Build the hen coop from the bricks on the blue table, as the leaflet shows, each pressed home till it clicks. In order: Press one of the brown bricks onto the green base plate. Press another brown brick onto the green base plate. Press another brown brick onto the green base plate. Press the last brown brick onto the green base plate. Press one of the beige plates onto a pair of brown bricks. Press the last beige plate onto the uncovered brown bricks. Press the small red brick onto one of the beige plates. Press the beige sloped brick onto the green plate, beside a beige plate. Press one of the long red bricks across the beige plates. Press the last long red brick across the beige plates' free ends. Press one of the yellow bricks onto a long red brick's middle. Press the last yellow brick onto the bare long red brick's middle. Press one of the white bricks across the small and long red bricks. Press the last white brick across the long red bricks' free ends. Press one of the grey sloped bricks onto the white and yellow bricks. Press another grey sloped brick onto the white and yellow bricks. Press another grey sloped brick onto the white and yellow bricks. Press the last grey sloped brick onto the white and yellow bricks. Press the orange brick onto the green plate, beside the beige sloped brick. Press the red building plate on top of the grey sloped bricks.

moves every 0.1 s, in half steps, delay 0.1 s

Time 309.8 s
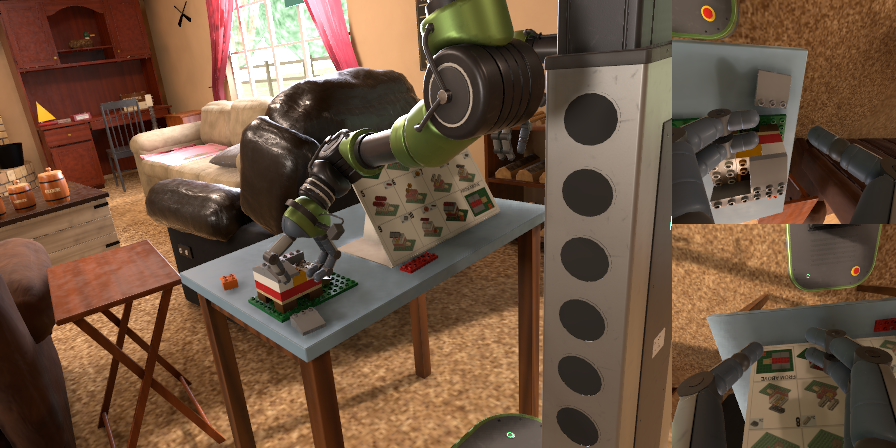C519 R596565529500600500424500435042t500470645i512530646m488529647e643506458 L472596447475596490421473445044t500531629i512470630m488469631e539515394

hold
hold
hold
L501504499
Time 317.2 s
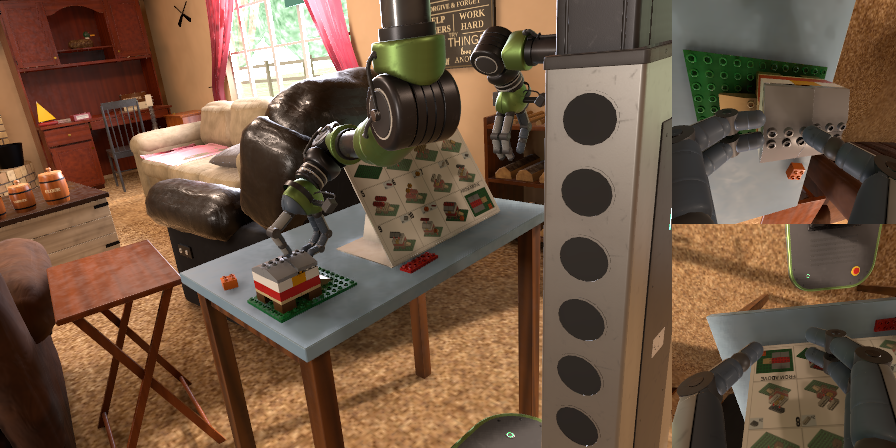C519 R595565530500600500424500435042t500470645i512530646m488529647e643506458 L470592475477596482429470436034t500526629i512475631m488475631e524520419

Lt500491496m500507497
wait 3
L499502499504496501500
L496504499507492504500
L496504496507492504500
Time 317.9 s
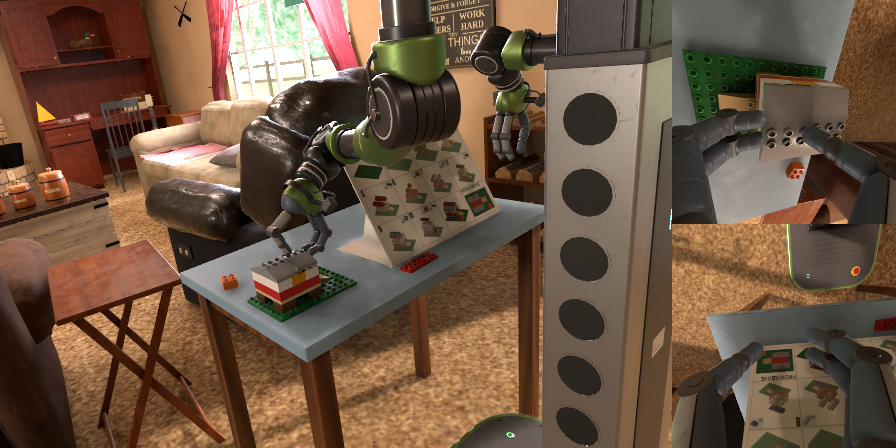C519 R595565530500600500424500435042t500470645i512530646m488529647e643506458 L469592475477596482430471435034t500526629i512475631m488475631e524520419

L500504494
L503504497
L503504500
L500504503
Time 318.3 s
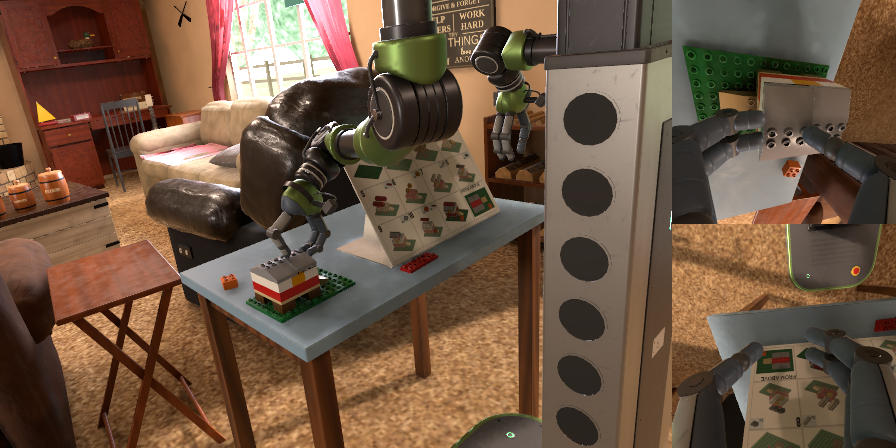C519 R596565529500600500424500435042t500470645i512530646m488529647e643506458 L469592475476596484432471433034t500526629i512476630m488475631e525520418

hold
L496504502
L496504499
L496504496
